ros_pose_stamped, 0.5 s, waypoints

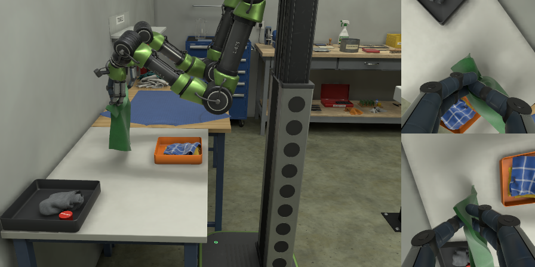R 552 -56 301, 7 1 -100, -100 7 -7, 0, tips 0 -7 146, 12 5 147, -12 6 148. L 553 142 295, 14 -2 -99, 62 -78 10, 0, tips 0 9 142, 12 3 143, -12 -3 147. Base. Camera 240 1437 686, 0 -93 -37, -100 0 1
right_pose: {position: {x: 0.5520, y: -0.0559, z: 0.3007}, orientation: {x: -0.682, y: 0.731, z: -0.020, w: 0.028}}
right_gripper: {position: 0.0000}
right_thumb: {thumb_x: 0.0000, thumb_y: -0.0073, thumb_z: 0.1457}
right_index: {index_x: 0.0115, index_y: 0.0050, index_z: 0.1469}
right_middle: {middle_x: -0.0115, middle_y: 0.0055, middle_z: 0.1475}
left_pose: {position: {x: 0.5527, y: 0.1423, z: 0.2945}, orientation: {x: 0.941, y: 0.331, z: 0.060, w: 0.033}}
left_gripper: {position: 0.0000}
left_thumb: {thumb_x: 0.0000, thumb_y: 0.0090, thumb_z: 0.1418}
left_index: {index_x: 0.0115, index_y: 0.0035, index_z: 0.1427}
left_middle: {middle_x: -0.0115, middle_y: -0.0033, middle_z: 0.1470}
base: {forward: 0.0000, left: 0.0000, turn_left: 0.000}

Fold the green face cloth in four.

right_pose: {position: {x: 0.5396, y: -0.0395, z: 0.3056}, orientation: {x: -0.681, y: 0.731, z: -0.027, w: 0.043}}
right_thumb: {thumb_x: 0.0000, thumb_y: 0.0150, thumb_z: 0.1332}
right_index: {index_x: 0.0115, index_y: -0.0115, index_z: 0.1383}
right_middle: {middle_x: -0.0115, middle_y: -0.0129, middle_z: 0.1380}
left_pose: {position: {x: 0.5408, y: 0.1648, z: 0.3002}, orientation: {x: 0.920, y: 0.384, z: 0.071, w: 0.043}}
left_gripper: {position: 0.0002}
left_thumb: {thumb_x: 0.0000, thumb_y: -0.0032, thumb_z: 0.1363}
left_index: {index_x: 0.0115, index_y: 0.0108, index_z: 0.1385}
left_middle: {middle_x: -0.0115, middle_y: 0.0134, middle_z: 0.1381}
base: {forward: -0.0001, left: 0.0000, turn_left: 0.000}
